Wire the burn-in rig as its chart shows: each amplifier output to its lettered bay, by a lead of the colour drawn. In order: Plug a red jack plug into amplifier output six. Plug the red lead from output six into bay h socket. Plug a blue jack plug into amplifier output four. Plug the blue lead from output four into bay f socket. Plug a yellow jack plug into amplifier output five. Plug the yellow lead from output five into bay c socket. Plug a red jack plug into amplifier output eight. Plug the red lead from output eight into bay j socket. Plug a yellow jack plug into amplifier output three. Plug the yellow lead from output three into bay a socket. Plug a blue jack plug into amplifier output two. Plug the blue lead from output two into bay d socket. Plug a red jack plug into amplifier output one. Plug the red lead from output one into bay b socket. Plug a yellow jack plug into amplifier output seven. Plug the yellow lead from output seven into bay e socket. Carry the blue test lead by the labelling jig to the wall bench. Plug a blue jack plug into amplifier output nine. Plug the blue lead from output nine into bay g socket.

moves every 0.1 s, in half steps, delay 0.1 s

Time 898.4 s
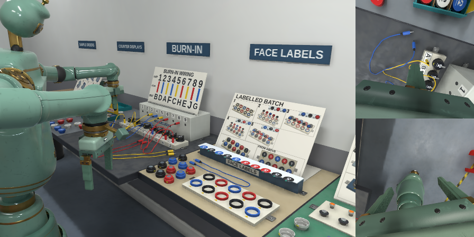C516 R448592430499600501480500402110e414527367 L410599658501600500571500570000e343545631

L500498500500500500500
hold
hold
L490500495499496498500
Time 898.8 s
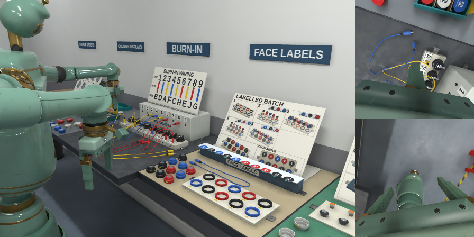C516 R448592430499600501480500402110e414527367 L410599658500600500571500570000e343545631

L478500490497492497500
L467502486498486494500
L463510487495482491500
L466532498493480492500
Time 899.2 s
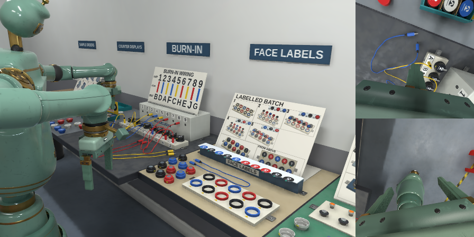C516 R448592431499600501480500402110e414527367 L405600655504600498565499576000e334542631

L474554507492482494500
L485568507495488497500
L492568507499494498500
L502550509
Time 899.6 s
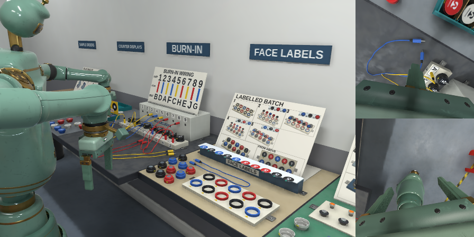C516 R448592431499600501480500402110e414527367 L400612656508600494556500583000e332543630

L510530515
L514514522
L514504522500500500523
L509498513
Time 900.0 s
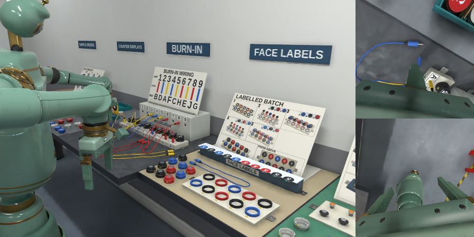C516 R448592431499600501480500402110e414527367 L403618660508600494556500583000e337547630

L504498505502500499500
hold
hold
hold
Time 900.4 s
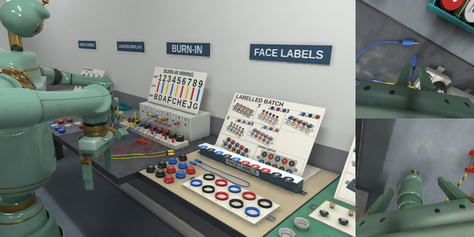C516 R448592430499600501480500402110e414527367 L404618661509599495556500583023e337548630

L497498500503500503500
L496500501505500509500
L496512501506500510500
L497522503506500510500
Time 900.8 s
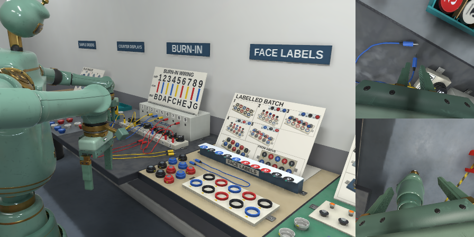C516 R448592430499600501480500402110e414527367 L403620661504600498556500583023e338548630

L497522503505500506500
L499518498
L499514498
L500508500500500500477
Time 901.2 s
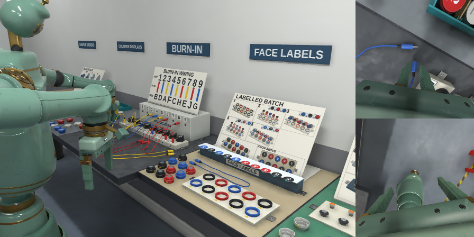C516 R448592430499600501480500402110e414527367 L403624662501600500556500583023e340550630

hold
hold
hold
L499496498
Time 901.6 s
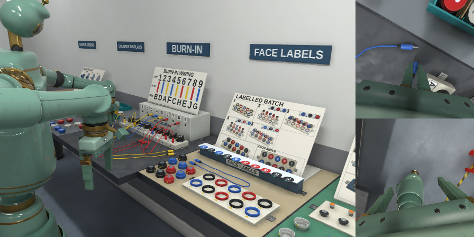C516 R448592430499600501480500402110e414527367 L403624662501600500556500583010e340551630

L499480498
L500458500
L501428502502506499500
L508404501505516496500
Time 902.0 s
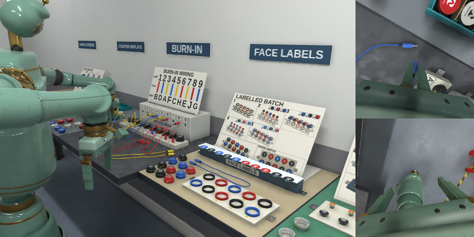C516 R448592431499600501480500402110e414527367 L403612662502600501559498581010e338547631

L526406499511534491500
L548424498519554486500
L570456498529570485500
L582480497537580484500
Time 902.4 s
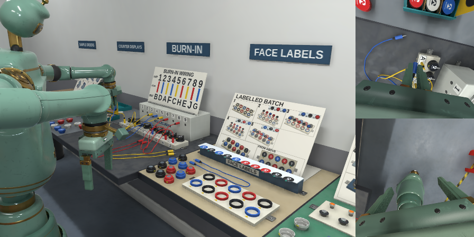C516 R448592430499600501480500402110e414527367 L416599661515598515587480545010e338544631

L588492498542584487500
L590496497547584491500
L588496495551580495500
L585496495556578497500e529518496
